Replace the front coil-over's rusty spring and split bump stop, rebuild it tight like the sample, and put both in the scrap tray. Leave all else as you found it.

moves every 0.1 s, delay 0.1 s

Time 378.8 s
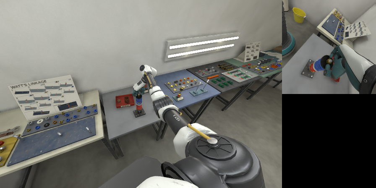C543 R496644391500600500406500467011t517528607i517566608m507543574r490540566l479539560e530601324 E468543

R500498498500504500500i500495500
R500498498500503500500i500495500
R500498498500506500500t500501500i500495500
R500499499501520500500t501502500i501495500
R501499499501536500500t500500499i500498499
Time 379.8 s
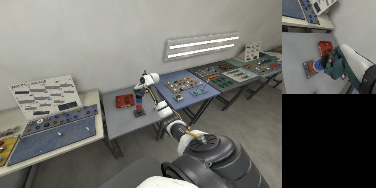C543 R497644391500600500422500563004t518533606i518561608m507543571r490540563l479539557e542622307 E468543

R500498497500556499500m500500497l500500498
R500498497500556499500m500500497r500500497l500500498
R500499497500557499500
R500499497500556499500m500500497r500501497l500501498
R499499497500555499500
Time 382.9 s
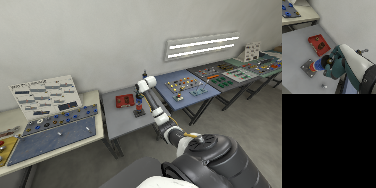C543 R497644391501600500424501565015t517526606i517568608m507544574r490540565l479539559e541622306 E468543

R499498499499444501500
R499498499499445501500
R498498499499450501500
R499498499500455501500
R499497498500465500500
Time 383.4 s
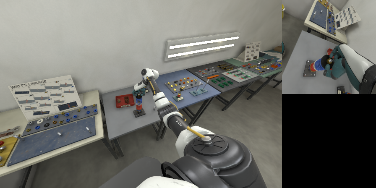C543 R496645391500600500402500481015t517526606i517568608m507544574r490540566l479539559e534606322 E468543

R500497498501481500500
R500497498
hold
hold
R500498498500502500500t500505500i500495500
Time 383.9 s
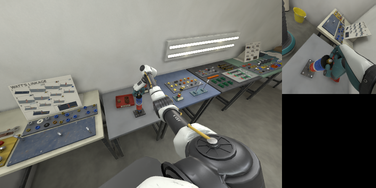C543 R496644391500600501406500465015t517526606i517568608m507544574r490540566l479539559e530601325 E468543

R499498498500503500500
R499499498500504499500i500495500
R499498498500504500500i501495500
R500498498500504500500t500501500i501495500
R501498499500506500500t500496500i501495500
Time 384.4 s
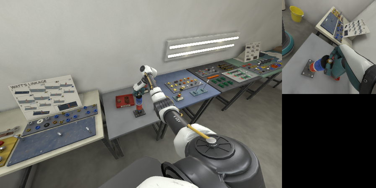C543 R496644391500600500404500471007t517531607i518561608m507544574r490540566l479539559e532603324 E468543

R500498499500520500500t500498500i500499500
R501499499500535500500t500503498i500496497m500500499r500500499l500500499
R502499498500546500500t501509497i501493496m500500497r500500497l500500497
R502498498500552500500t501511495i502490494l501500497
R501498498500554500500t501509496m500500497r500500497
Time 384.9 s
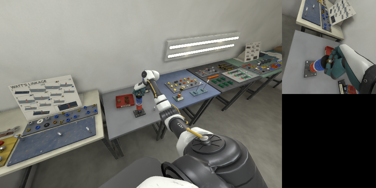C543 R497644391500600500404500530005t518532606i518560608m507544571r490540564l479539557e542616313 E468543

R501499497500555500500t501509496i502488494m500500497r500500497l501501498
R500498497501556500500m500500497l501501498
R500498497500556499500m500500497r500500497l500500498
R500499497500555499500m500500497r500500497l500500498
R500499497500556499500m500500497l500500498
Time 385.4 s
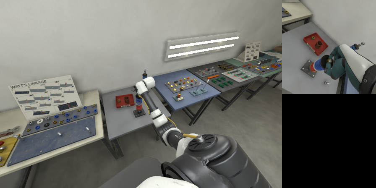C543 R497644391499600500469500595004t518533606i518560608m507544567r490540560l479540554e532627300 E468543

R500499497500556499500m500500497r500501497l500501498
R499499497499556499500
R499499497499556499500m500501498l500501498
R498499497499556499500
R498499497500555499500r499501499l500501499
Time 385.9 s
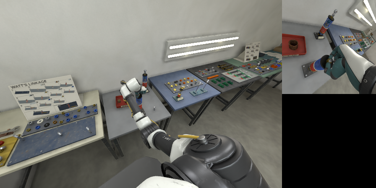C543 R497644391499600500560501580005t519533606i518560608m507545564r490541557l478541551e511622300 E468543

R498499497500555499500
R498498497499542499500
R498498498499521499500t499509496m500500499r500502499
R499498498
hold
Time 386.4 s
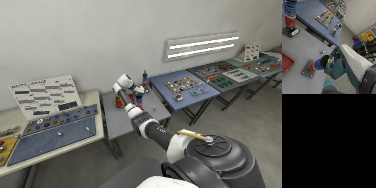C543 R497644390500600500594500535005t518533606i518560608m507545563r490543556l478542551e503611308 E468543

R499498498500500500500
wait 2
R499498498500498500500t500506497i502491495
R499498498500497500500t500502499i501497499
R499498498500496500500t500499500i500501500
R499498498500493500500t500496500i500504500
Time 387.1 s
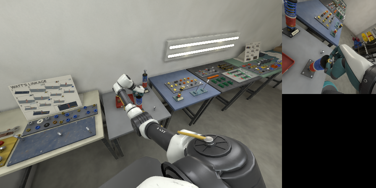C543 R497644390500600500593500537005t518533606i518561608m507545562r490543556l478542551e503612307 E468543

R500499499500476500500t499494500i499506499m500500501
R500499499500458500500t499493501i499508499m500499505r500499502l500499501
R502499499500447500500t499496500m500498507r500498506l501498505
R502497499500444500500i500502500m500498508r500498504l500498504
R501498500500444500500i500499500m499500506r500498506l501498506
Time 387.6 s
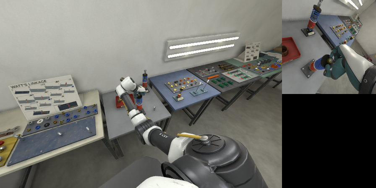C543 R497645390500600499557501582016t517525607i517570608m507543568r490542559l478540554e513624299 E468543

R500498500501445500500m499501505r500499505
R500499500501444500500r500499505l501500504
R499498500500443501500r500500502l500500502
R499498500499444501500r500500501
R499498500500444501500
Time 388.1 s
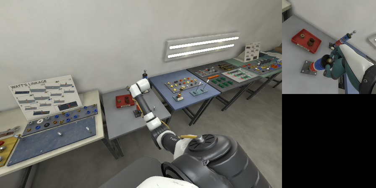C543 R497645391500600500464500593016t517525606i517568608m506544574r490540565l479539559e534626301 E468543

R499498499500445500500
R499498499500445500500
R499498499499445501500
R499498499499445501500
R499497499500449501500m501500501
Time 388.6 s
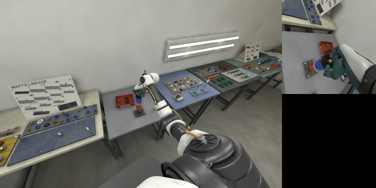C543 R496645391501600500403501524016t517525606i517568608m506544574r490540566l478539559e540613316 E468543

R498497499500455500500
R499498498500464500500
R499497497500479500500
Rm499500500
hold
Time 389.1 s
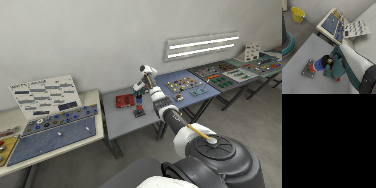C543 R496644391500600500406500465016t517525606i517568608m507544575r490540566l478539559e530600325 E468543

hold
R500499499500502500500t500503500i500497500
R499499499500503500500t500505500i500495500
R500498499501504500500
R500498498501504500500i501495500
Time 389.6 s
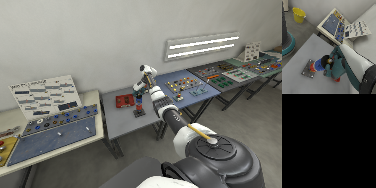C543 R496645391500600500405500467011t517528606i517565608m506544574r490540566l478539559e531601324 E468543

R500498498500504500500i501495500
R500498498500507500500t501502500i501495500
R500498499500520500500t500502500i500495500
R501499498500535500500t500503500i499500499
R502499498500546500500t500501499i500497498m500500499
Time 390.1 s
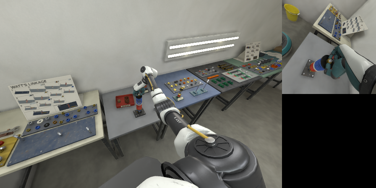C543 R496644391500600500401500488006t517531607i518560609m506544574r490540566l478539559e537609319 E468543

R501499498500552500500t501505497i502493496m500500497r500500498l501501498
R500499498500554500500t501508496i502488494r500500497
R500498498501556500500t501509496m500500497l501501497
R500498497501556500500t501509496i502488494m500500497r500500497
R500498497501556500500t501510496m500500497r500500497l500500498
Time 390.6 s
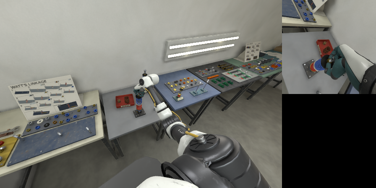C543 R497645391500600499429500570004t517533605i518560608m506544571r490540563l479540557e539624304 E468543

R500498497500555499500m500500497l500500498
R500498497500556499500t501509496m500500497r500500497l500500498
R500498497500556499500m500500497l500501498
R499498497500556499500
R499498497500556498500m500500497r500501498l500501498
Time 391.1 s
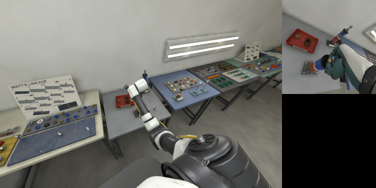C543 R497645391499600500516501599003t517533606i518560608m506544566r490540559l479541554e519626297 E468543

R499498498500556498500
R498498498500555499500
R498498498500555499500m500501498r499501498l500501499
R499497498500542499500
R499497498500521499500
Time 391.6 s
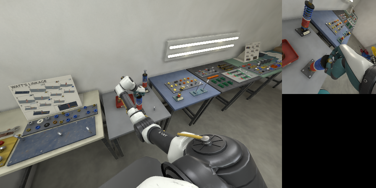C543 R497645390499600500590500544004t517533606i518560608m506544563r490541557l478542552e503613307 E468543

Rr500502499
hold
R500497498499500500500
hold
hold
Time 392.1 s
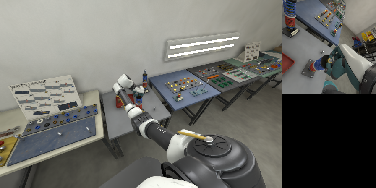C543 R497645390500600500594500535004t517533606i518560608m506545562r490543556l478542551e503611308 E468543

R499498498500499500500t501506497i502491495
R499498498501497500500t500502499i500497499
R499498498501496500500t500499500i500501500
R499498499500493500500t500496501i499503500
R500499499499476500500t499494500i499506499m500500501
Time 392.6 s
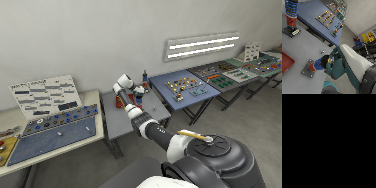C543 R497645390500600500592500538006t518533606i518561609m506545562r490543556l478542551e503613307 E468543

R501499499500458500500t499491502i499508499m500499505r500499502l500499501
R501499499500447500500t499496500m500498507r500498506l501497504
R501497499501445500500i500503500m500498508r500498504l501498506
R501498500501444500500t500501499m500500506r500498507l500499504
R500498500501444500500i500499500m500501505l500500502
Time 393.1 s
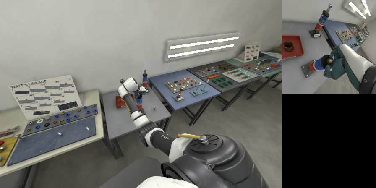C543 R497645391500600499540501592015t517525607i517569608m506542570r490541560l479540556e517626298 E468543

R500498500500444500500i500499500r500499505l500500502
R499498500500444500500r500500502
R499499499500444500500
R499498499500445501500r500500501l501500501
R500498499499444501500
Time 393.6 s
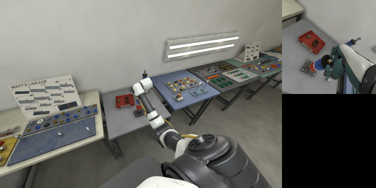C543 R497645391501600500447500585015t517526606i517568608m506544574r490540565l478540558e538625303 E468543

R499498499499444501500m500500501
R498498499499444500500l500499501
R498498499500446500500
R498498499500450501500
R499498499500455501500
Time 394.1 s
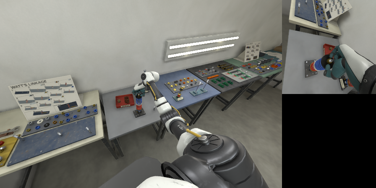C543 R496645391501600500400501506015t517526606i517568608m506543574r490540566l479539559e537610318 E468543

R499497498500464501500
R499497498500479500500
hold
hold
R501498498
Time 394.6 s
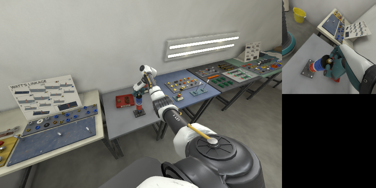C543 R496645391500600500406500465015t517526606i517568608m506544574r490540566l479539560e530600325 E468543

hold
hold
R500498498500501500500t501505500i501495500
R499498498500503500500
R500498498500504500500i501495500
R500498498500504500500i500495500
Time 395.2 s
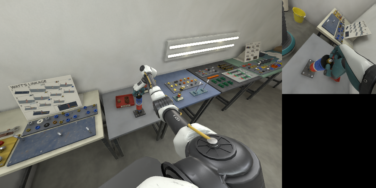C543 R496645391500600500405500468009t517530606i518564608m506544574r490540566l479539560e531601324 E468543

R500498498500504500500t500501500i500495500
R499498498501506500500t500501500i500495500
R500499499501520500500i500500499
R501499499500535500500t500502498i500496497m500500499r500500499l500500499
R502499498500546500500t500507497i501493496m500500497r500500497l501501498
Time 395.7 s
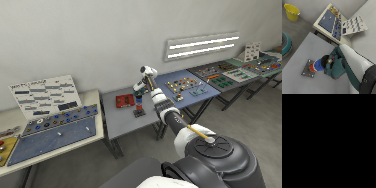C543 R496645391500600500401500488006t518531607i518561608m506544574r490540566l479539560e537609319 E468543

R501498498500551500500t501509495i502489494l501501497
R501498497500554500500m500500497r500500497
R500498498501556500500t501509496i502488494m500500497r500500497l501500498
R500497497501556500500m500500497r500500497l500500498
R500497497501556500500i502489495m500500497r500500497l500500498
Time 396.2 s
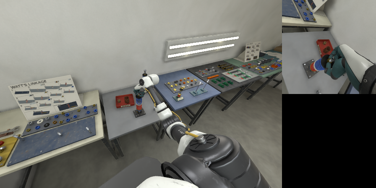C543 R497645391500600499429501570004t518533605i518560608m506544570r490540562l479540556e539624304 E468543

R500498498500556500500m500500497r500500497l500500498
R500498498500556499500
R499498497500556499500m500500497r500501497l500501498
R499498497500555498500
R499498497500555499500m500500497l500501498
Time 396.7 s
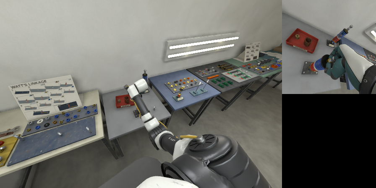C543 R497645391499600500517501599004t518533606i518560608m506544566r490540558l479540553e518626297 E468543

R499498497500555499500
R499498498500556499500m500501498r500501499l500501499
R498498498499556499500
R499497498500543499500
R499497498500522499500r499501499
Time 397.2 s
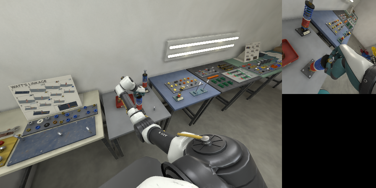C543 R497645390499600500590501544004t518533606i518560608m506545563r490541557l478542551e504613307 E468543

hold
hold
hold
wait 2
R499497498
hold
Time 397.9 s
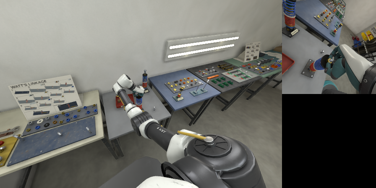C543 R497645390500600500594500534004t518533606i518560608m506545563r490542556l478542551e503611307 E468543

hold
R499497498500498500500t501506498i502492496r500501500
R499496498500497500500t500502499i500497499r500501500
R499496499500496500500t500499500i500501500r500499500
R499497499500493500500t499496500i499503499r500499500
R500498499500476500500t499494500i499506499m500500501
R500498499500458500500t499492500i499507499m500499505r500500503l500500503
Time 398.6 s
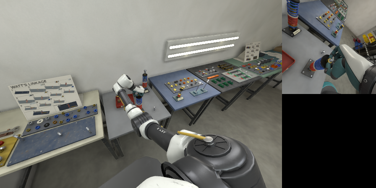C543 R497645390500600499590501543008t518531606i518563609m506545563r490542556l478542551e504614305 E468543

R501499499500447500500t500496500m500500506r500499503l500499504
R502498499501444500500i500502499m500500506r500499507l500499503
R501498499501444500500m500500506l501498505
R500498499500444500500i500499500m500499505
R499499500500444500500m500499504r500500502l500500502
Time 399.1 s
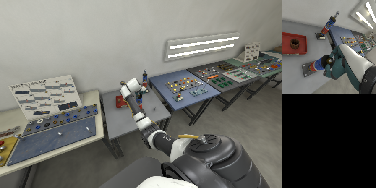C543 R497645391500600500522500598016t517526606i517569607m506544571r490540563l478540557e520627298 E468543

R500499500500444500500m500500502r500500502l500500502
R499499499500444501500r500500502
R499499499500444501500
R499499499500445501500m500500501
R499499499499444500500m500500502
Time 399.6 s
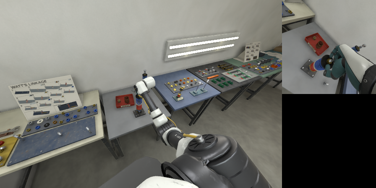C543 R496645391501600500432500573015t517526606i517568608m506543573r490540566l478539559e541623306 E468543

R498498499499444500500
R498498499500445501500
R498498498500450501500
R499498498500455501500
R498497498500463501500
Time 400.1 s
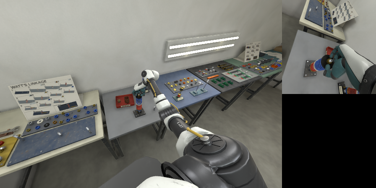C543 R496645391501600500400501491015t517526606i517568608m506543575r490540566l478539559e534606321 E468543

R499497498500479500500
Rm500500499
hold
R501498498501500500500
hold
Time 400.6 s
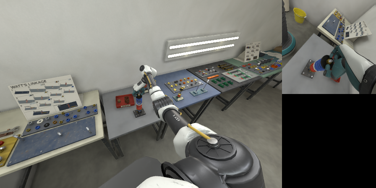C543 R496645391500600500406500465015t517526606i517568608m506543574r490540566l478539559e530601325 E468543

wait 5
R500499498
hold
hold
hold
R500498498500501500500t500505500i501495500
R500498498500503500500
R500498498500504500500i501495500
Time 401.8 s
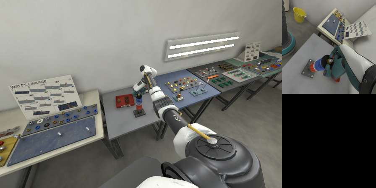C543 R496645391500600500406500466012t517528606i518566608m506543574r490540566l478539559e531601324 E468543

R500498498500504500500i500495500
R500498498500504500500t500501500i500495500
R500498498500506500500t500502500i500495500
R500498498500520500500t500499500i500499499
R501499498500535500500t501503498i501496497m500500499r500500499l501500499
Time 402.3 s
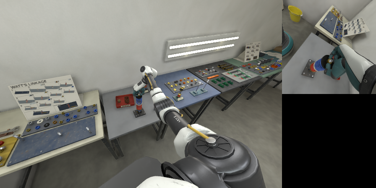C543 R496645391500600500403500475006t517531606i518561609m506543574r490540566l478539559e534606322 E468543

R501499498501547500500t501507496i502492495m500500497r500500497l501500497
R501499498501552500500t501510495i502489494
R501498497500555500500t501508496m500500497r500500497
R500498497500556500500t500509496i502488494m500500497r500500497l500500498
R500498497500556500500t500509497m500500497l501500498
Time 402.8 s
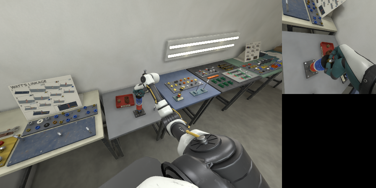C543 R497645391500600499417501555005t518533605i518561608m506544571r490540563l479540556e542622306 E468543

R500498497501556500500m500500497r500500497l501501498
R500498497501555499500m500500497r500501497l500501498
R500499497500555499500
R500499497500556499500m500500497r500501497l500500498
R499499497500556499500
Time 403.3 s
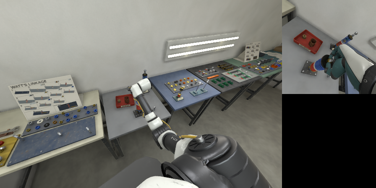C543 R497645391499600500497500600004t518533606i518561608m506544566r490541559l479541553e523627297 E468543

R499499497499555499500t500508496m500501497r500501498l500501498
R499499497499555499500
R499498497499556499500
R498498497500556499500r499501499
R498498497500542499500
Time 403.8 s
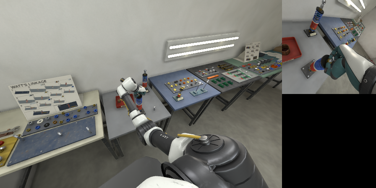C543 R497645390499600500580501560005t518533606i518560608m506545563r490542556l478542551e505616305 E468543

R499498497500521499500
hold
Rt499505497i502491495
Rt499506497i502490495
Rt499505498i501492496
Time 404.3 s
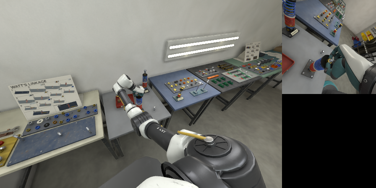C543 R497645390500600500594500534005t518533606i518560608m506545563r490543556l478542551e503611307 E468543

R499497498500498500500t500501499i500498499
R499497498500497500500t500499500i500501500
R499497498500496500500t500496501i500504500
R499498498500491500500t499494500i499506499m500500501r500500501
R500498499500474501500t499493501i499507499m500499505r500498503l500498504
